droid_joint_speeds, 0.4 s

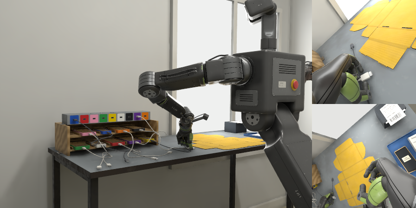R joints 118 79 -117 76 -51 76 -121, 471 -420 266, -3 91 -42, 55 -33 -77, 8, tips 17 30 107, 18 64 108, 6 44 74, -10 40 66, -21 39 59. L joints 79 42 -117 115 -153 38 -100, 413 77 -5, -8 -14 -99, -87 48 0, 15, tips 17 -26 106, 17 -68 108, 6 -43 74, -10 -40 66, -21 -39 60. Torso joints 422. Base. Camera -742 1110 303, 82 -58 -5, -58 -82 1

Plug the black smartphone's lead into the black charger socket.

[0.00, -0.01, 0.00, -0.01, 0.00, 0.00, 0.00, 0.91, 0.000, 0.000, 0.000, 0.000, 0.000, 0.000, 0.000, 0.000, 0.000, 0.000, 0.000, 0.000, 0.000, 0.000, 0.000, 0.01, 0.00, 0.00, -0.01, 0.02, -0.01, -0.01, 0.89, 0.003, -0.014, -0.002, -0.001, 0.011, -0.001, 0.000, 0.000, 0.000, 0.000, 0.000, 0.000, 0.000, 0.000, 0.000, 0.000, 0.000, 0.000, 0.000]
